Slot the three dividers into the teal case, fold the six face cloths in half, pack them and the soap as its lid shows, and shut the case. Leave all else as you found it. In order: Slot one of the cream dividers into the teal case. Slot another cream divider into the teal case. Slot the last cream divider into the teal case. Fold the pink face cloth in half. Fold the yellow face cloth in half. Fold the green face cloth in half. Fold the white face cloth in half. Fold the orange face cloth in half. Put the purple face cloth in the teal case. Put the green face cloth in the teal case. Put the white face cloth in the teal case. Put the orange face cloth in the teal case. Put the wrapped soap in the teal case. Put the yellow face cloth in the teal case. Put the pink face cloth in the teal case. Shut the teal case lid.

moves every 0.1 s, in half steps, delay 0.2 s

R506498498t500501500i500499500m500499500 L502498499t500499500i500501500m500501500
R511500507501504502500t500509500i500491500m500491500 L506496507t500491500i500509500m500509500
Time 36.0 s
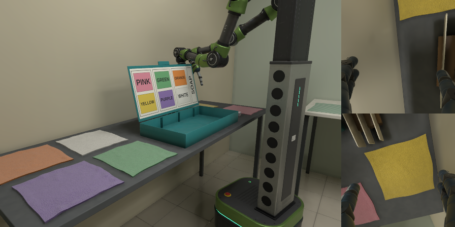C513 R548548712500600500437500578126t500425646i512574647m488574647e610465686 L510547681470588537555548431126t500575645i512426647m488426647e571501605

R518504524502508501500t500512500i500488500m500488500 L514496519501502502500t500488500i500512500m500512500
R531512549505516503500t500511500i500489500m500489500 L524494539501506502500t500489500i500511500m500511500
R544516570507526502500t500510499i500490499m500490499 L535492554501510502500t500489500i500511500m500511500
R557520585509534503500t500511500i500489500m500489500 L545492566501512502500t500489500i500511500m500511500
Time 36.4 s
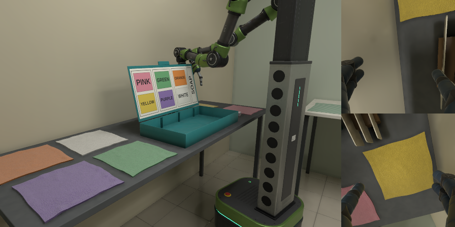C513 R550549716500600501441499581108t500436646i512562647m488562647e612467687 L512547684470588538554548431109t500564646i512438647m488438647e571501607

R564520589511538503500t500511500i500489500m500489500 L550494571501514502500t500489500i500511500m500511500
R567520585511540503500t500512500i500488500m500488500 L552494570502516501500t500489500i500511500m500511500
R567516578511540501500t500511500i500489500m500489500 L553496566502516499500t500489500i500511500m500511500
R565512571509540502500t500511500i500489500m500489500 L552500562502516499500t500489500i500511500m500511500
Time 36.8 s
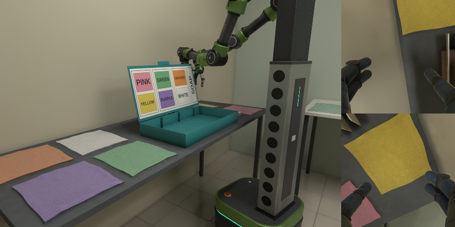C513 R560553731499600507459493591082t500450646i512549647m488549647e620472692 L519546696472587540548549427083t500551646i512450647m488450647e571499613

R562510563509542502500t500511500i500488500m500488500 L551502558502516499500t500489500i500511500m500511500
R561508557509542502500t500512500i500488500m500488500 L549502554500518500500t500489500i500512500m500512500
R561508551506542500500t500512500i500488500m500488500 L550502550502518499500t500488500i500512500m500512500
R559508545504542501500t500512500i500488500m500488500 L550500543502518499500t500495499i500504499m500504499
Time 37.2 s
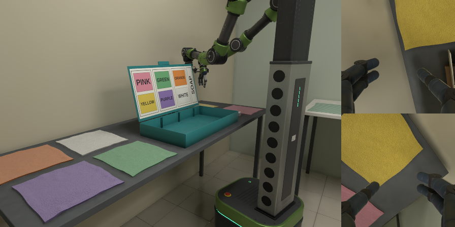C513 R571555743501599512483488598055t500463646i512535647m488535647e629477695 L528547707477587543540549423057t500537646i512464647m488464647e572496619

R560508541504542501500t500513500i500487500m500487500 L552500535502516499500t500484495i500513497m500513497
R560508534504542499500t500504500i500498500m500498500 L554502526502520501500t500494499i500504499m500504499
R559508530504542501500t500510497i500492498m500492498 L555504517502524501500t500486497i500511498m500511498
R558508527502542501500t500505500i500495500m500495500 L556506506501530502500t500506502i500497501m500497501
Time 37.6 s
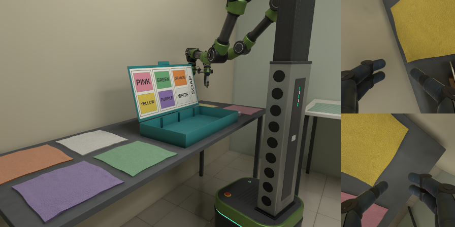C513 R581557751504599514509486599028t500477646i512523647m488523647e636482696 L537547714481587546532550419031t500524643i512475645m488475645e575495622

R558508520502542501500t500510497i500492498m500492498 L555508496501534502500t500507502
R555508517500542500500t500518492i500485495m500485495 L555512488499538504500
R551508512500540500500t500504499i500497499m500497499 L553514480499540504500
R549506511499538502500t500508497i500493498m500493498 L551516475497542505500
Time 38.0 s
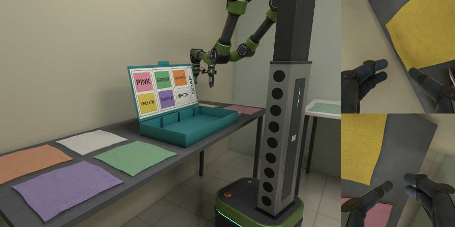C513 R591558756507599514533485593009t500488642i512514645m488514645e644487695 L547549715489586549515551415038t500528645i512473646m488473646e578497620

R548506507499536502500t500489505i500507503m500507503 L549516469495542506500
R543504506499534502500 L546518464495542506500
R542504502498534501500 L542516460495542506500
R542504502498536501500 L541518456493542506500
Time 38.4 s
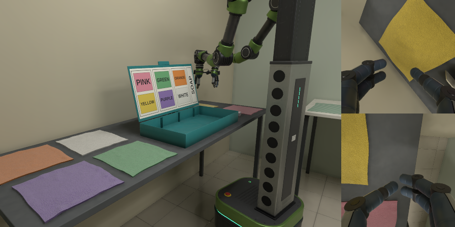C513 R599560758509599511553486584011t500486644i512514646m488514646e650490694 L555552710499587549491549413040t500529646i512472646m488472646e582500615

R544504500498536501500 L539516455493542506500
R542502502498536501500 L538516451493542506500
R545500503496538501500 L537516447493540506500
R547500503496540501500 L535514444493540506500
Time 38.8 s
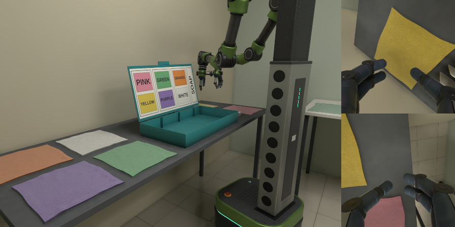C513 R606561758510599507570488570018t500482645i512517646m488517646e655493691 L562555703508589545468545417040t500529646i512472646m488472646e585502608

R547500503496542501500 L532514440492540509500
R546498501498540501500 L529514435492542509500
R544498501496540501500 L526514432493542511500
R544496500497540503500 L523512429493540511500
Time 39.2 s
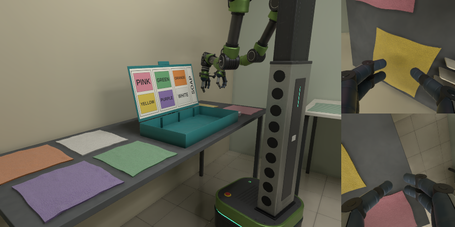C513 R614561759511599502585490552018t500482645i512517646m488517646e660496688 L568558693514591538446539425040t500529646i512472646m488472646e588505600

R542496500497542503500 L520510425491540511500
R541496498497542503500 L515506425491538511500
R539496499497540503500 L512504421491540513500
R537496497495540504500 L510502420491540513500
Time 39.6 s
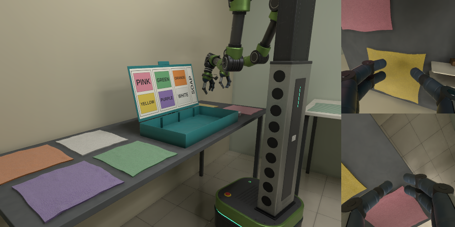C513 R622560759509600497595492529018t500482645i512517646m488517646e664498685 L572560680516594530427532439040t500529646i512472646m488472646e590507589

R535494500495540504500 L509500416491540513500
R535492500495540504500 L507498417491538511500
R535492500495542504500 L504494415491538511500
R534492502493542506500 L503492418489538512500
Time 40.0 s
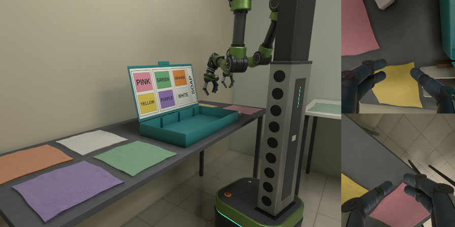C513 R628560759505600492600495506018t500482645i512517646m488517646e668500682 L574560666515597521413523457040t500529646i512472646m488472646e593507576

R534492502493542506500 L501490420490540509500
R533490507493540506500 L500490423490538507500
R534490509493540504500 L499488425491538505500
R532488509493542504500 L494486429492536507500
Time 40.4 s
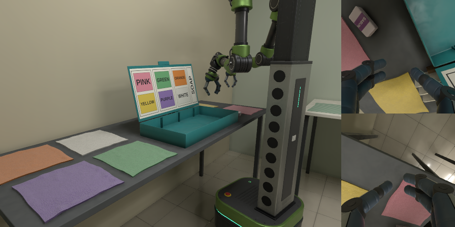C513 R634558760499599487598498481018t500482645i512517646m488517646e671502680 L574558652513598512404516477040t500529646i512472646m488472646e594506564

R532488509493542504500 L488484431493534506500
R530488510493542506500 L482482432494532508500
R531488512494540508500 L476480434496530507500
R531488512492540509500 L471476438497528509500
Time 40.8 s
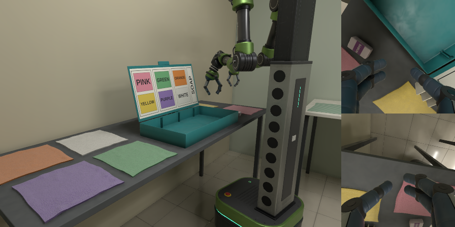C513 R639557762493598484590500457018t500482645i512517646m488517646e673502678 L572556640511599504401511497040t500529646i512472646m488472646e596503553

R531488512492540509500 L465474439499526511500
R529488514492540509500 L460472443500524513500
R529488514492540509500 L458470444500522515500
R527490513493536506500 L461472451500518515500
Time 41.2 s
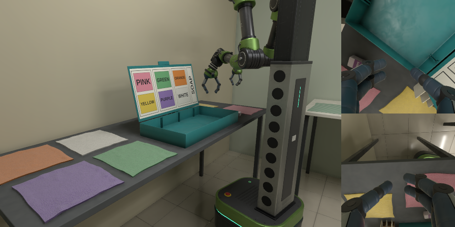C513 R644555765483597482577501436018t500482645i512517646m488517646e675502677 L566552630506600502401506514040t500529646i512472646m488472646e601500543

R522492510495528506500 L468476462501514512500
R514496506497518503500 L478484475501508510500
R507498502499510502500 L490492486502504506500
hold
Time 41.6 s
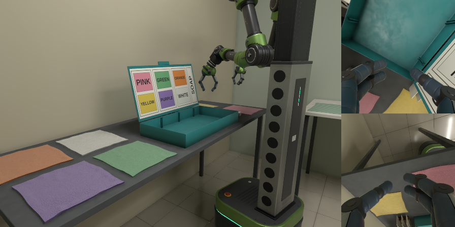C513 R648554767476595482564502423018t500482645i512517646m488517646e677503677 L560547623499600502403499523040t500529646i512472646m488472646e608496537

L499498498
L499498498500500500500
hold
hold
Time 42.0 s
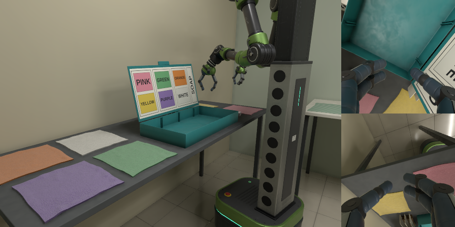C513 R648554767475595482563502422018t500482645i512517646m488517646e677503677 L559547622498600502403498523040t500529646i512472646m488472646e608496536

hold
hold
R501496496 L501500498
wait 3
R501498498 B499500501
B492501505
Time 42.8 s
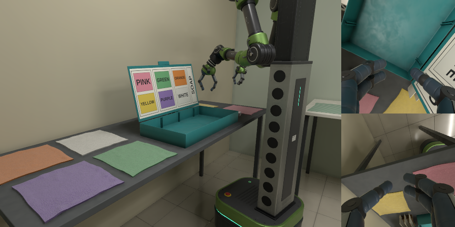C513 R648553767476595482563502422018t500482645i512517646m488517646e677503677 L559547622498600502403498523040t500529646i512472646m488472646e608496536

B479503512
R502496493500500500500 L504498493 B465505519
B454507526
L506496486 B445508531
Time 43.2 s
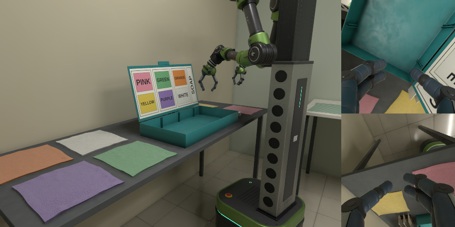C513 R646554763476595481565501424018t500482645i512517646m488517646e679503670 L561547617498600501402498521040t500529646i512472646m488472646e614495528

R502494493 B439509534
B438509534
B441508533
B447507530
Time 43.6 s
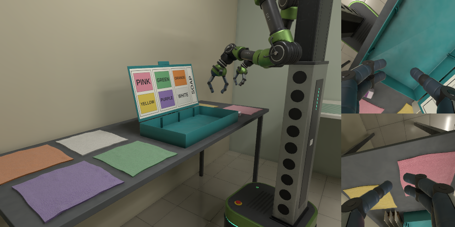C513 R645553740478595480571502430018t500482645i512517646m488517646e685503652 L573547586498600502401497512040t500529646i512472646m488472646e635495503

B456506526
B467504519
B480503511
B493503504
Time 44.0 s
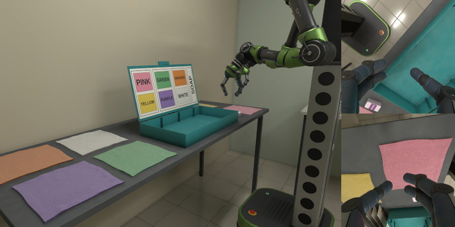C513 R644553721480595478577502436018t500482645i512517646m488517646e690503638 L586547561497600502400497503040t500529646i512472646m488472646e652495486

B500508501
B501518500
B501530500
B500541500
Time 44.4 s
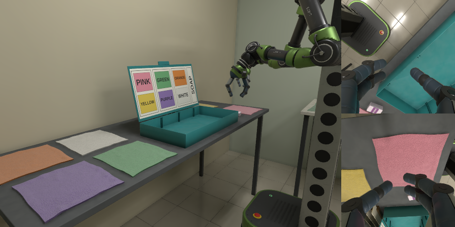C513 R643554718480595477578501437018t500482645i512517646m488517646e689503634 L587547557497600501400497502040t500529646i512472646m488472646e652495482

B500550500
B499557500
B500562500
B500565501
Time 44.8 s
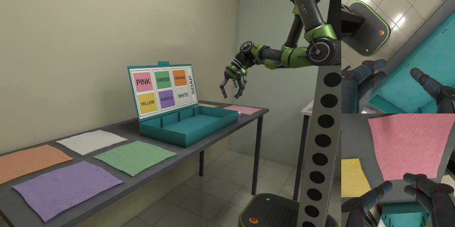C513 R631553703480595477578501437018t500482645i512517646m488517646e676503618 L575547542498600501400498502040t500529646i512472646m488472646e640495467

B500566501
B500566500
B500565500
B500561501
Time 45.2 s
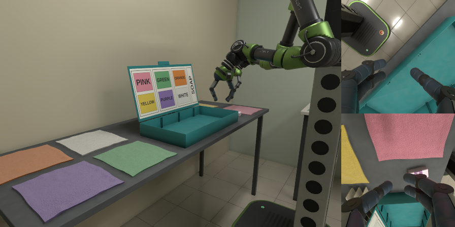C513 R613554681480595477578501437018t500482645i512517646m488517646e658503597 L557547521498600501400498502040t500529646i512472646m488472646e621495445

B500554501
B500546500
B500538500
B500528500
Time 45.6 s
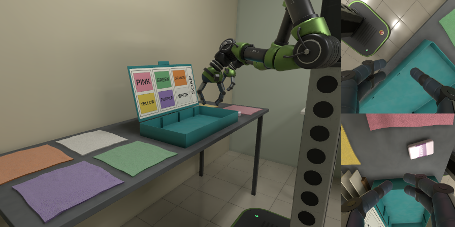C513 R597553661480595478578501437018t500482645i512517646m488517646e643503578 L541547501498600502400498502040t500529646i512472646m488472646e607495426

B500516500
hold
hold
B500500500
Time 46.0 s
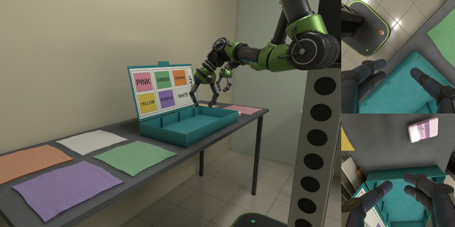C513 R590553653480595478578501437018t500482645i512517646m488517646e638503572 L535547493498600502400498502040t500529646i512472646m488472646e601495420

B504501500
B514501500
B527500500
B538500500
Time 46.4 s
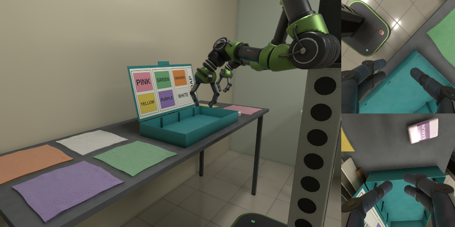C513 R591553655480595477578502437018t500482645i512517646m488517646e636503574 L535547494497600501400497502040t500529646i512472646m488472646e600495421

B547500500
B553500500
B555500500
B553500500
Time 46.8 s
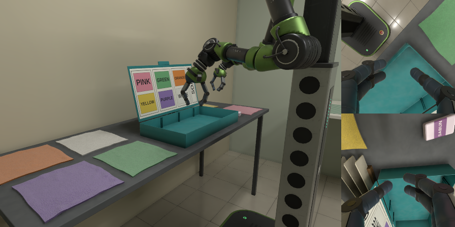C513 R577553665480595477578502437018t500482645i512517646m488517646e622503585 L521547504497600502400497502040t500529646i512472646m488472646e585496433

B548501500
B540501500
B529500500
B517500501
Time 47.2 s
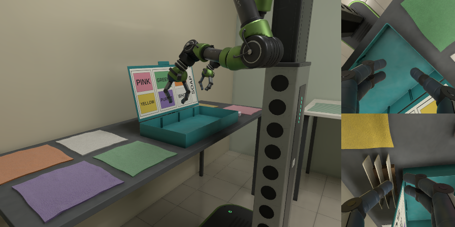C513 R559554679480595477578501437018t500482645i512517646m488517646e606503598 L504547519498600501400498502040t500529646i512472646m488472646e569495446

hold
hold
hold
hold
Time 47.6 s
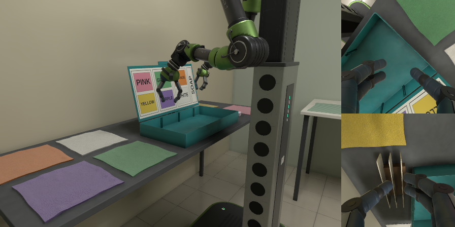C513 R554554683480595477578501438018t500482645i512517646m488517646e602503600 L499547522498600501400498502040t500529646i512472646m488472646e566495448

hold
hold
hold
hold
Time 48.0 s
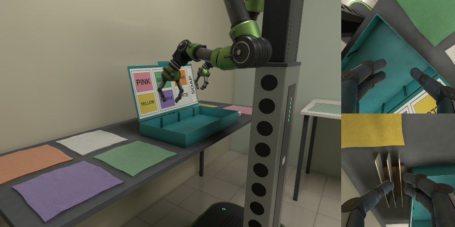C513 R555553682480595477578501438018t500482645i512517646m488517646e602503601 L499547522498600501400498502040t500529646i512472646m488472646e566495449

hold
R500508492t500502500i500498500m500498500
R496522487t500503499i500498499m500498499
R489540478t500513495i500490497m500490497
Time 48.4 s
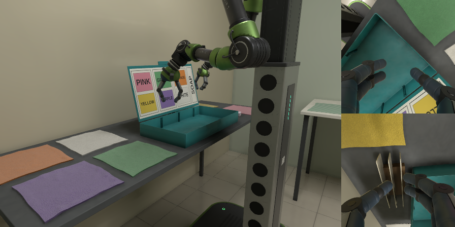C513 R554553682480595477578501438018t500482645i512517646m488517646e602503601 L499547522498600501400498502040t500529646i512472646m488472646e566495449

R487554470500502500500t500503499i500498499m500498499
R486560467t500510496i500492497m500492497
R487564464498502499500t500498502i500501501m500501501
R486562467t500505498i500495499m500495499
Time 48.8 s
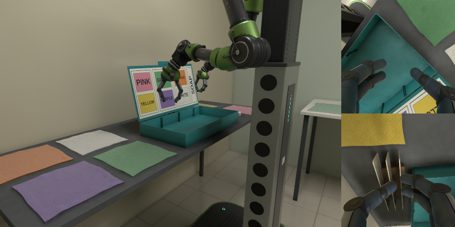C513 R552561679480595477578501437005t500490643i512511645m488511645e602504597 L499547522498600501400498502040t500529646i512472646m488472646e566495449

R489562470t500492504i500505503m500505503
R491552478500502500500t500493503
R493540483
R495530489
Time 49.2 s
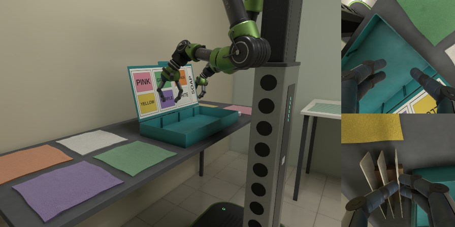C513 R550572673481595476577500437004t500489644i512511645m488511645e602504595 L499547522498600501400498502040t500529646i512472646m488472646e566495449

R495528491
R496526493
R496526493
R498522494
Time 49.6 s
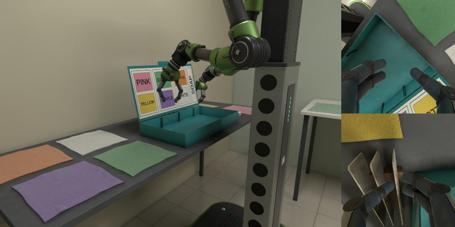C513 R549578672480595476577500436012t500485646i512514647m488514647e602504595 L499547522498600501400498502040t500529646i512472646m488472646e566495449

R498516494
R499508496
hold
hold
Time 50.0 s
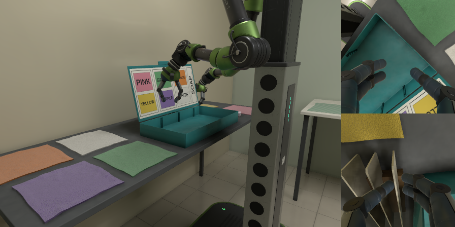C513 R548582671480595476577500436012t500485646i512514647m488514647e601504595 L499547522498600501400498502040t500529646i512472646m488472646e566495449

hold
R500500500t500505500i500495500m500495500
R499502502
Rt500506500i500494500m500494500
R498500501t500506500i500494500m500494500
